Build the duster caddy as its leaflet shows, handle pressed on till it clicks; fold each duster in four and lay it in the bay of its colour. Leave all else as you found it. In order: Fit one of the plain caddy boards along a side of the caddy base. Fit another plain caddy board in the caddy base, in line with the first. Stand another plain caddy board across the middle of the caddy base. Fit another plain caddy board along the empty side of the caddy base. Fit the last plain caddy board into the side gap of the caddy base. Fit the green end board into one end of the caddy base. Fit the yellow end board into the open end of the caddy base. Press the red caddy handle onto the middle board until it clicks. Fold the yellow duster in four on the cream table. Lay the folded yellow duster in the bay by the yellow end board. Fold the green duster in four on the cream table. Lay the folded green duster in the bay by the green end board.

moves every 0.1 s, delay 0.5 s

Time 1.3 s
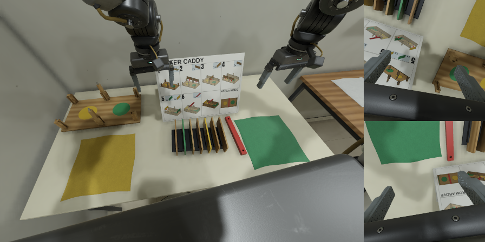C555 R592587351500600500402500478110e619490299 L479587347500600500402500478110e448489293 E487555

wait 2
R501499499
R504498498500499500500
R507497498501498501500
R509496497501497501500
R512495495501496502500
R514494494501495502500
R515495493501494502500
R516495492502493503500
R517495490502493503500
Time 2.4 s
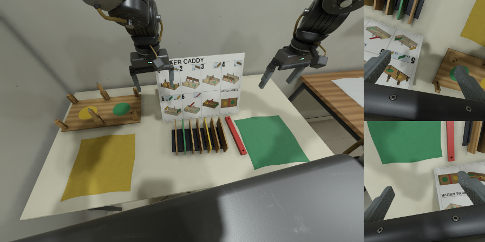C555 R594586350499600501403499476110e621490297 L480587347500600500402500478110e448490293 E487555

R518496489502492504500
R518497487502490505500
R517499486503489505500e519509476
R515501486503488505500
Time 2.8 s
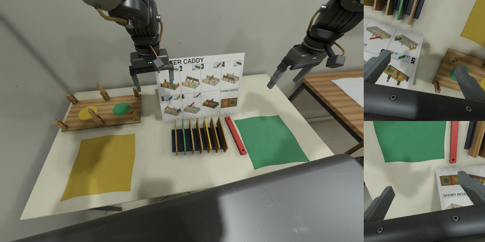C555 R600584347496600502405497468110e628492290 L480587347500600500402500478110e448490293 E487555

R513503485503486506500
R510506485504484508500
R506508485505483509500e522526478
R503510485506481509500e521529480
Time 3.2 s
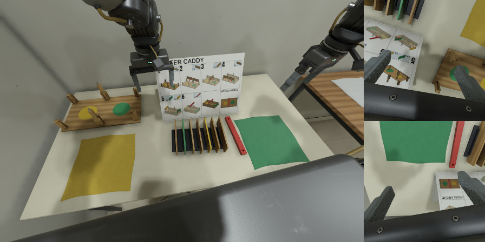C555 R608582342488599505411492455110e636495279 L480587347500600500402500478110e448490293 E487555

R499512486507479509500e520531483
R493513488508478509500e518532487
R488514489509476510500e516535491
R484513491510474511500e514537495
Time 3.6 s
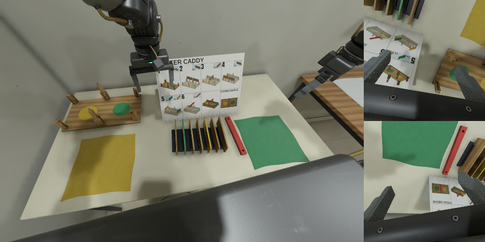C555 R613584337478597507422487439110e643501272 L480587347500600500402500478110e448490293 E487555

R479513493511473511500e512538500
R476512495513472511500e509537504
R471510497515470511500e506536509
R468508498516469511500e504536514
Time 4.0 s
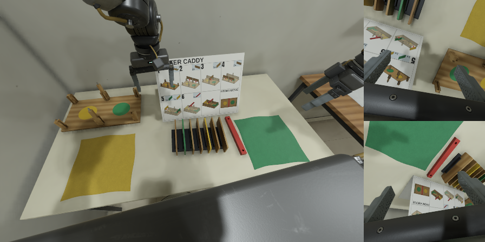C555 R611589330461592508450486414110e653518263 L479587347500600500402500478110e448490293 E487555

R465506498518468510500e501533517
R464503500519467510500e499528522
R463502500520466510500e495526528
R463500502521466509500
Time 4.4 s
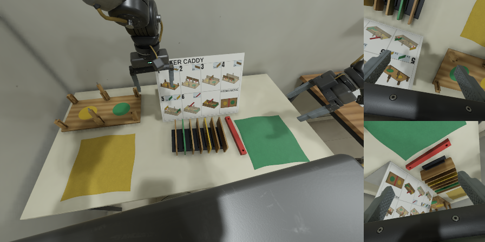C555 R604594328445584504485496401110e657530263 L479587347500600500402500478110e448490293 E487555

R463499503523465508500
R464499502523465508500e488513535
R465497503523466507500e486502535
R468496504524466505500e483495536
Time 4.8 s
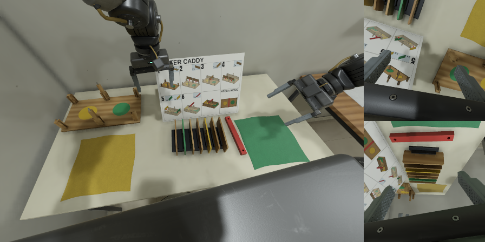C555 R589597327433574496532523408110e658544270 L479587347500600500402500478110e448490293 E487555

R470497504524466504500e480492536
R473499505524466503500e479488535
R477500507524467502500e478483532
R480500508524467500500e475478531
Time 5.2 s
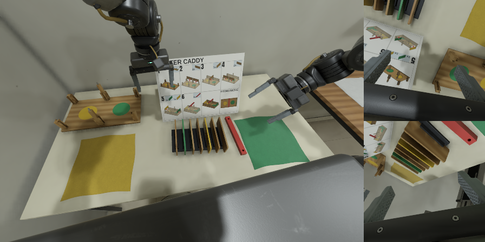C555 R573597328430569483566554448110e653553285 L480587347500600500402500478110e448490293 E487555

R485499509523468499500e477473526
R489497509521469497500e476470523
R493495510520470496500e476467519
R497495511519471495500e478465514
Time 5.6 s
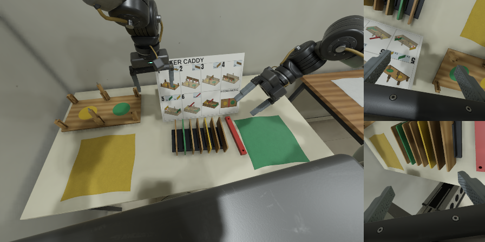C555 R559596331438574473573567515110e643547304 L480587347500600500402500478110e448490293 E487555

R501494511518472495500e478466510
R504492512516474494500e480466506
R507491512514476493500e481465503
R509490512513479492500e482467500
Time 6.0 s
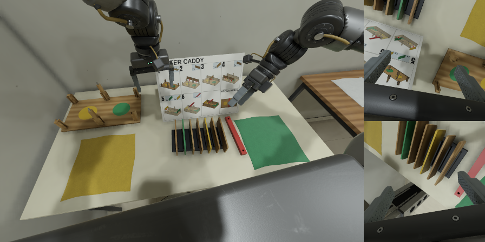C555 R553595335454585473555551566110e633534314 L480587347500600500402500478110e448489293 E487555

R510489511512481492500e484470498
R511489511510482492500e485472496
R511489510508484493500e486474495
R510489509507487493500e488477494
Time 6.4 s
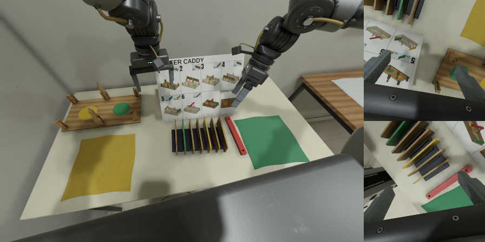C555 R554593340471594480525527593110e624519317 L480587347500600500402500478110e448489293 E487555

R510489508507489493500e489479494
R509490507506490494500e491483494
R508491505504492495500e493486495
R507493504503494496500e494489496
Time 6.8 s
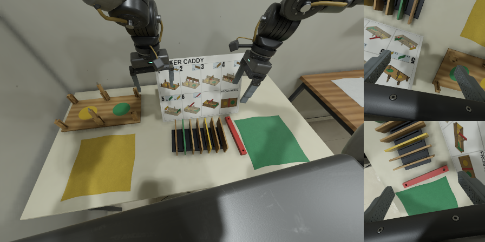C555 R558589344485598489502511599110e619510316 L480587347500600500402500478110e448490293 E487555

R504496503502496497500e496493498
R502498502e498496499
hold
R500499500
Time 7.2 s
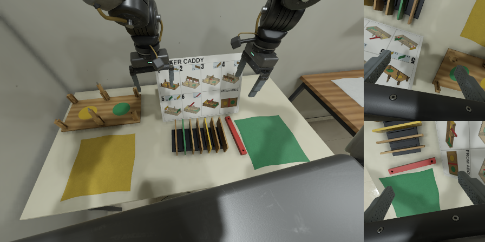C555 R563584348495600497485502599110e615501314 L480587347500600500402500478110e448489293 E487555

hold
hold
hold
R500497500 L500497500
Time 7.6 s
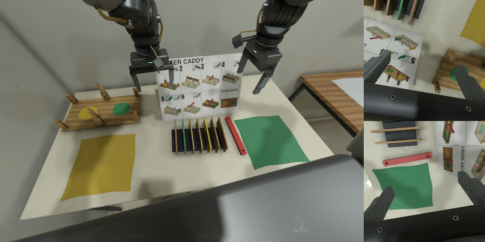C555 R565582349500600500478500598110e613498313 L480587347500600500402500478110e448490293 E487555

R500492500e500492499 L500491500e500492500
R500485499e500484500 L500485499e500484500
R499479499e500479500 L499479499e500479500
R500475499e500478499 L499475499e500477499
R500473500e500477498 L500473500e500476498
R500477500e500478499 L500476500e500478499
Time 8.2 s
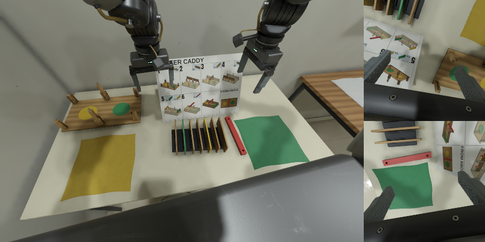C555 R565581349500600500478500598110e613498312 L480586347500600500402500478110e448489292 E487555

R500480500e500479500 L500479500e500480500
R500479500e500479500 L500480500e500479500
R499479500e500479500 L500479500e500479500
R499481499e500480500 L500480500e500480501
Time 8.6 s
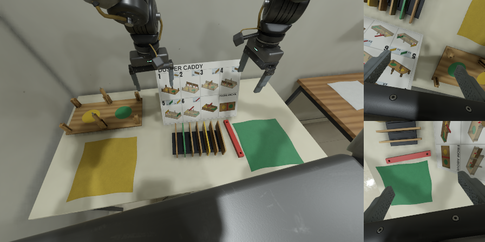C555 R565580349500600500478500598110e613499312 L479585347500600500402500478110e448490292 E487555

R500481499e501481500 L500481500e500480501
R500478500e501479500 L500479500e500479500
R500477500e500478500 L500478500e500478499
R500479500e500479500 L500479500e500479500
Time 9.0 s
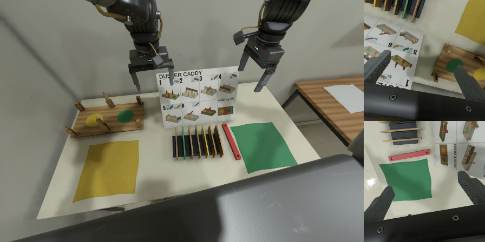C555 R565580349500600500478500598110e613497312 L480585347500600500402500478110e448489292 E487555

R500480500e500479500 L499480499e500479500
R500479500e500479500 L499479499e500479500
R499482500e501481501 L500481500e500481501
R499487499e501484502 L500487500e500484503
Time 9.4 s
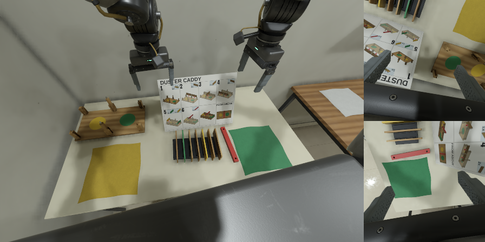C555 R565580349500600500478500598110e613497312 L480585347500600500402500478110e448489292 E487555

R500494500e501491501 L500494500e500491502
hold
hold
R500498500
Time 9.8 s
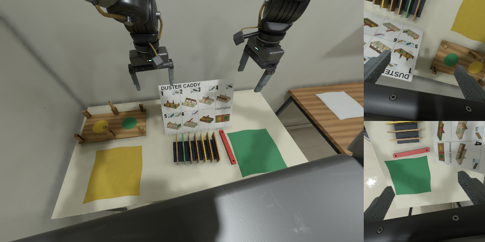C555 R565581349500600500478500598110e613497312 L479585347500600500402500478110e448489292 E487555

hold
hold
B500500496
B500500486
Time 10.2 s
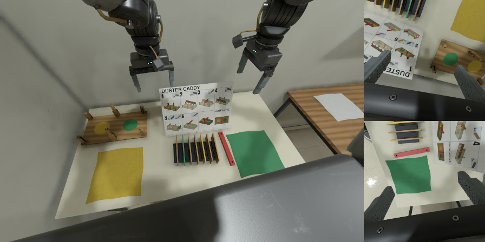C555 R565582349500600500478500598110e613498312 L480587347500600500402500478110e448489293 E487555

B500500473
R502500499 B500500461
R504500499 L504499499 B500500450
B500500440
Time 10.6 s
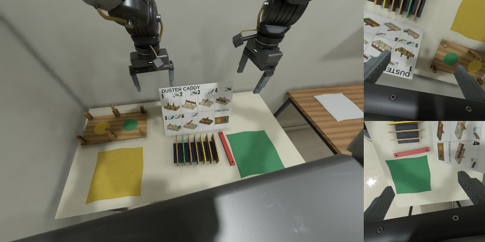C555 R565582349500600500478500598110e613498313 L480587347500600500402500478110e448489293 E487555

R502500499 B500500433
B500500428
L500500500 B500500426
B500500424
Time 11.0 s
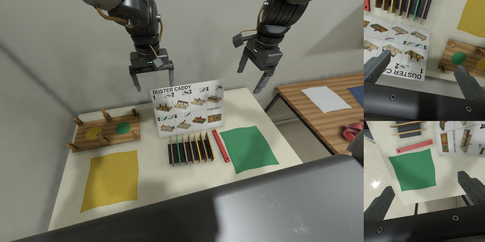C555 R565582349500600500478500598110e611498314 L480587347500600500402500478110e447489291 E487555

R500499499 B500500425
B500500427
B500500435
B500500442
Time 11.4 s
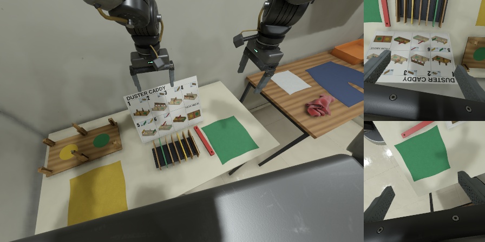C555 R565582349500600500478500598110e613498312 L480587347500600500402500478110e448490292 E487555

B500500450
B500500461
R497500500 L497500499 B500500473
B500500486
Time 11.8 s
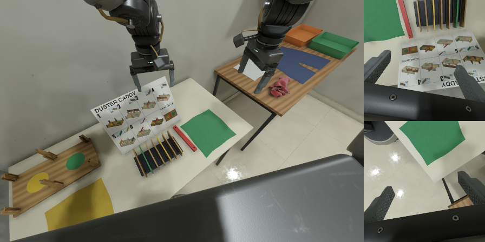C555 R565582349500600500478500598110e613498312 L480587347500600500402500478110e448490293 E487555

R497500501 L497500500
hold
R498499500
hold
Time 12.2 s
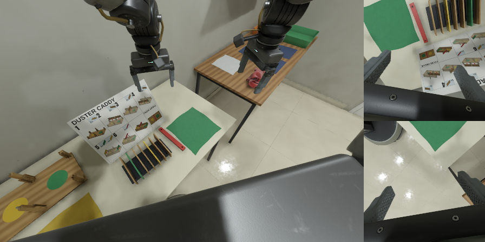C555 R565582349500600500478500598110e612498313 L480587347500600500402500478110e447490292 E487555

hold
hold
E508500
E532500
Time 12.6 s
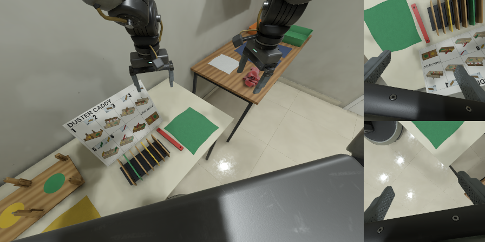C555 R565582349500600500478500598110e613498312 L479587347500600500402500478110e448489292 E487555

E565500
E593500
E605500
E597500
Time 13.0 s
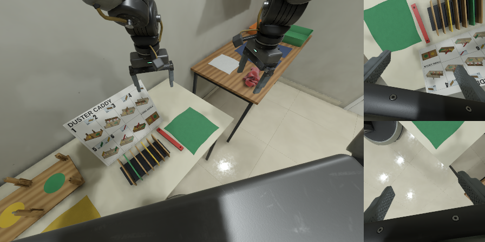C555 R565582349500600500479500598110e613498312 L480587347500600500402500478110e448489293 E487555

E569500
hold
hold
hold
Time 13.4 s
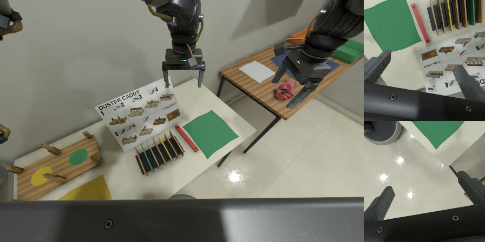C555 R595582328500600500506500600110e631498279 L513587349500600500400500506110e468489305 E503555

hold
hold
hold
L499500500500499500500
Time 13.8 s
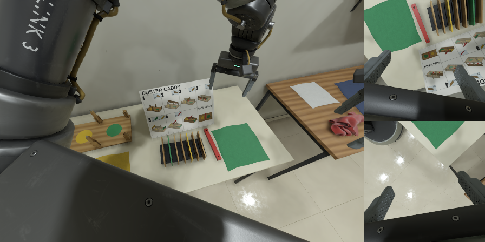C555 R620582297500600500535500594110e640498240 L547587341500600500406500535110e491489313 E520555

L498503499500495500500
L498507499500490500495
L497511499500486500500
L496513498500483500492e495511515
L495513498500481500500e494512516
L495513498500481500497
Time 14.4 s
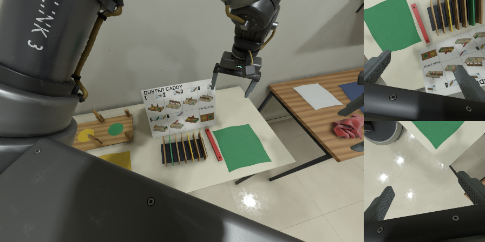C555 R620582296500600500536500593110e640498239 L547587341500600500405500532110e491490313 E520555

L496513498500481500500
L496513497500482500496e495514516
L496513497500482500500e494515517
L495513498500482500497
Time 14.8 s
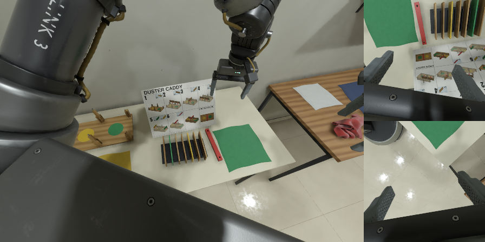C555 R620582296500600500536500593110e640498239 L546592340500600500400500508102e489493318 E520555

L496513498500482500500
L496513498500481500497
L495513497500481500500
L495513497500482500497
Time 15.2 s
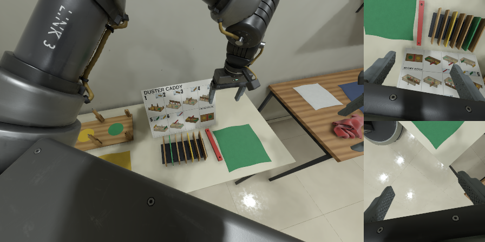C555 R620582296500600500536500593110e640498239 L544598339500600500402500480095e487499324 E520555

L496513498500482500500
L496514498500481500497
L496513498500481500500
L496513498500482500497
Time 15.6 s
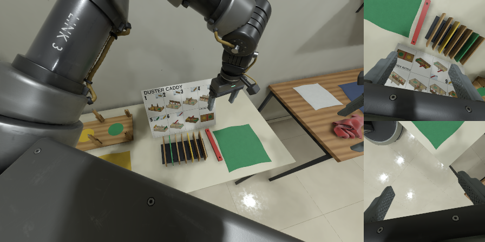C555 R620582296500600500536500593110e640498239 L542604338500600500412500453089e486503328 E520555

L495513497500482500500
L496514497500482500496
L496513498500481500500
L496513498500481500497
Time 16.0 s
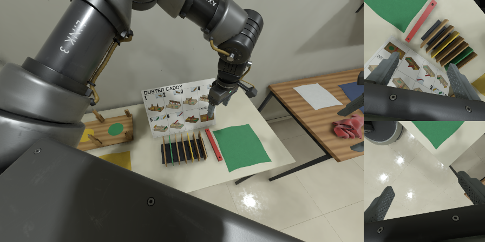C555 R620582296500600500536500593110e640498239 L541609338500600500425500433083e486507331 E520555

L496513498500481500500
L495513498500482500497
L495514498501482500500
L496513497501482500497
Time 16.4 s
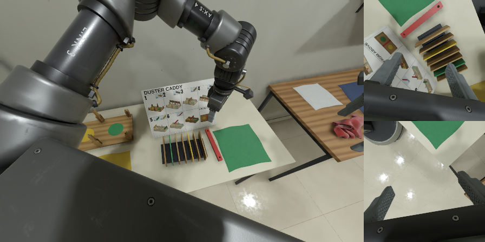C555 R620582296500600500536500593110e640498239 L539615337500600500446500416076e485512334 E520555

L496513497500481500500
L496513498500481500497e499510504
L495514498500482500500
L496513497500482500497
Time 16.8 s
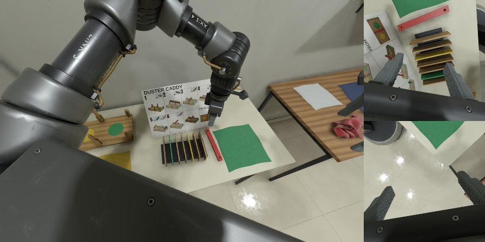C555 R620582296500600500536500593110e640498239 L537621336500600500472500404070e484518337 E520555

L496513497500481500500
L496513498500481500497
L496513498500482500500
L496513498500482500496
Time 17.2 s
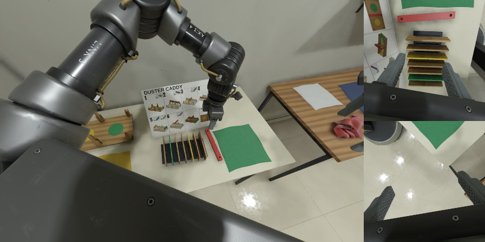C555 R620582296500600500536500593110e640498239 L535627335500600500503500400064e483524340 E520555

L495513498500482500500
L495513498500481500497
L496513497500481500500
L496513497500482500497
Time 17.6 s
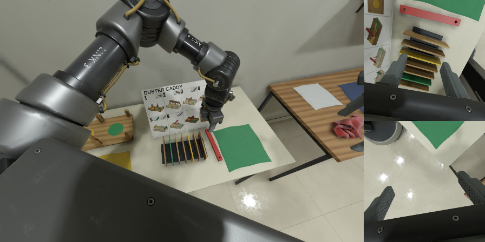C555 R620582296500600500536500593110e640498239 L534632334500600500528500404058e483529342 E520555

L495514498500482500500
L496514498500481500497
L496513498500481500500e500511501
L496513498500482500497
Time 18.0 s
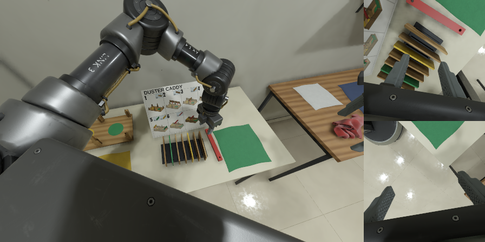C555 R620582296500600500536500593110e640498239 L532639333500600500556500417051e481536344 E520555

L495513497500482500500
L496513498501482500497
L496513498500481500500
L496513498500481500496
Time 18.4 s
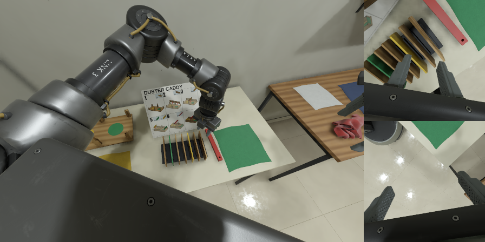C555 R620582296500600500536500593110e640498239 L530645332500600500577500436045e480542345 E520555

L495513497500481500500
L496513498500482500497
L496513498500482500500
L496513498501482500497
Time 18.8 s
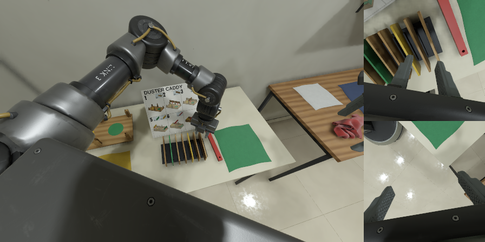C555 R620582296500600500536500593110e640498239 L528650331500600500590500456039e479546346 E520555

L496513497500482500500
L496514498500482500500
L496517498500486500500
L498518499500492500500
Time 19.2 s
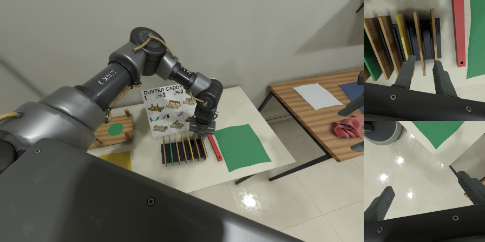C555 R620582296500600500536500593110e640498239 L526656330500600500599500487032e477554346 E520555

L499512500500496500500
hold
L500500500
hold
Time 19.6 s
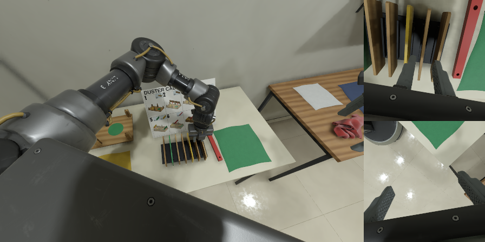C555 R620582296500600500536500593110e640498239 L525663329500600500599500512029e476561346 E520555

L500501500
L499508501e502502499
L499515501
L500518501
L500519500
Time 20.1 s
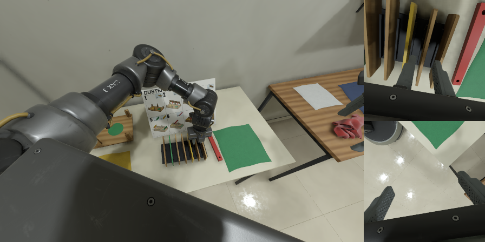C555 R620582296500600500536500593110e640498239 L524666329500600500599500516029e476564346 E520555

L499518500
L500515500
L500509500
hold
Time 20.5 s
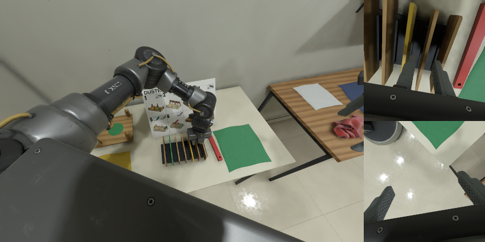C555 R620582296500600500536500593110e640498239 L524671330500600500599500516029e477567345 E520555

hold
L500500499501500500471
hold
hold
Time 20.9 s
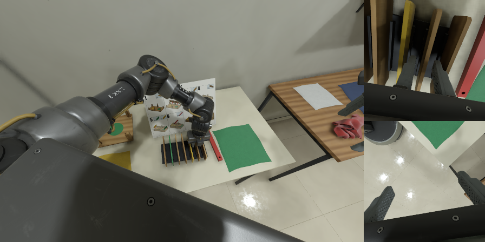C555 R620582296500600500536500593110e640498239 L524677330500600500599500515029e477571344 E520555

hold
hold
hold
L499497500
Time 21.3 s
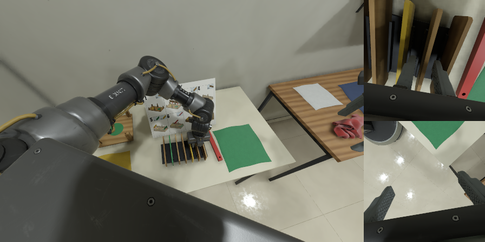C555 R620582296500600500536500593110e640498239 L524677330500600500599500515029e478572344 E520555

L499486500
L500473501
L500460501
L497451500499500500500e492463508
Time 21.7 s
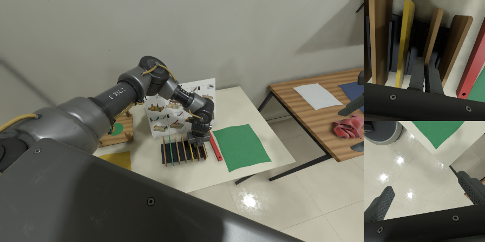C555 R620582296500600500536500593110e640498239 L524677330500600501599500515005e478572344 E520555

L489449502499497500500e484459509
L479451505500494500500
L464464508500491500500
L452476510499488500500
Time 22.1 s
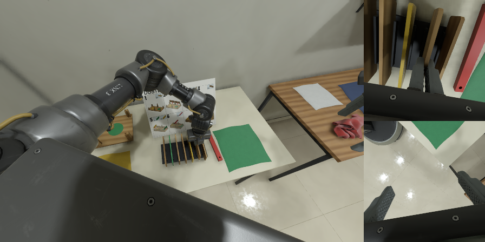C555 R620582296500600500536500593110e640498239 L524667330500600501599500515005e476564346 E520555

L447487512499487500500
L444493513499486501500
L444496512499486501500e445493500
L445496512500486501500
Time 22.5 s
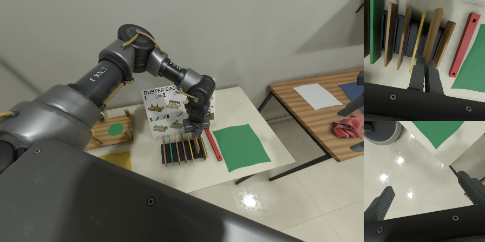C555 R620582296500600500536500593110e640498239 L515647332500600501597499523005e465549350 E520555

L446496512500486500500
L444496513500485500500
L444496513500485500500
L444496513500486501500e445495481
